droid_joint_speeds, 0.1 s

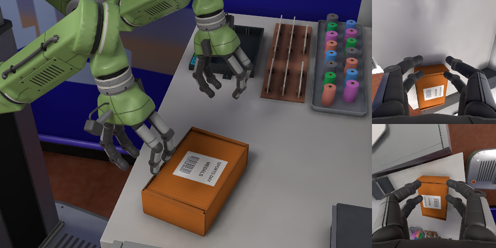R joints -13 -42 93 78 115 148 -47, 442 -132 177, 27 -1 -96, -96 5 -27, 50, tips 18 -33 146, 18 33 147, -18 33 147, -18 -33 147. L joints -3 -34 85 73 53 -139 -126, 478 175 141, 26 -1 -97, 96 -4 26, 44, tips 18 30 147, 18 -30 147, -18 -29 147, -18 30 146. Torso joints 678. Base. Camera 794 -706 805, -33 70 -63, 91 42 -1

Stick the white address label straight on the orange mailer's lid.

[0.01, -0.01, 0.00, 0.01, 0.00, 0.00, -0.01, 0.61, 0.000, 0.000, 0.000, 0.000, 0.000, 0.000, 0.000, 0.000, 0.000, 0.000, 0.000, 0.000, -0.01, -0.01, 0.00, 0.01, 0.00, 0.00, 0.01, 0.65, 0.000, 0.000, 0.000, 0.000, 0.000, 0.000, 0.000, 0.000, 0.000, 0.000, 0.000, 0.000, 0.000, 0.000, 0.000, 0.00]
